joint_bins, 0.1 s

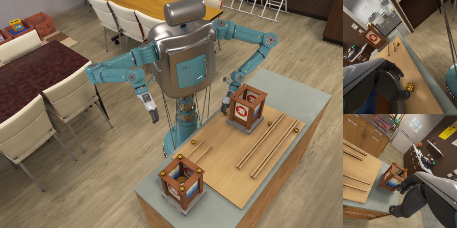R joints 109 89 -89 131 75 -74 44, 400 -361 1156, 0 0 -100, 100 0 0, 46, tips 15 16 124, 21 77 125, 5 77 125. L joints 75 56 -121 127 19 -33 48, 308 147 866, 0 0 -100, -54 84 0, 40, tips 15 -20 124, 24 -75 125, 7 -75 125. Torso joints 381. Base. Camera 1279 -565 2101, -65 22 -73, 42 90 -10

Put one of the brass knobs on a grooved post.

128 128 128 128 128 128 128 122 128 128 128 128 128 128 128 128 128 122 126 130 123 123 130 129 107 128 128 128 128 128 128 128 128 128 128 128 128 128
